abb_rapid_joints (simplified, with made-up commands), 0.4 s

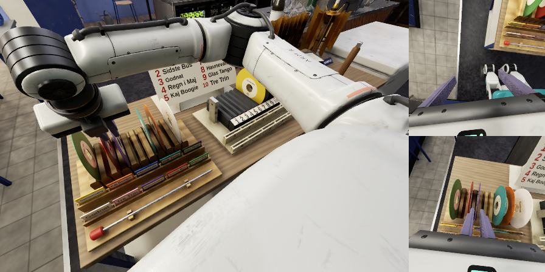R joints 95 21 -86 106 68 -96 92, 508 -53 985, 47 -7 -88, -16 -99 -1, 16. L joints 123 73 -87 134 -58 107 -107, 270 280 1062, 0 0 -100, 12 -99 0, 128. Torso joints 337. Base. Head -41 49. Camera 129 -51 1303, 50 -43 -75, -65 -76 0
T_ROB_R: MoveAbsJ [95.1,20.7,-86.1,106.0,68.0,-95.7,92.4], v10, fine, tool0;
T_ROB_R: g_MoveTo 15.7;
T_ROB_L: MoveAbsJ [122.8,73.1,-86.6,134.1,-57.9,107.4,-106.9], v10, fine, tool0;
T_ROB_L: g_MoveTo 128.0;
Set_torso [336.6];
Set_base [0.0,0.0,0.0];
Set_head [-40.7,48.6];

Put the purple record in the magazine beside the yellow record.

T_ROB_R: MoveAbsJ [93.8,20.9,-87.0,105.2,66.4,-94.2,91.8], v40, fine, tool0;
Set_head [-40.6,48.5];
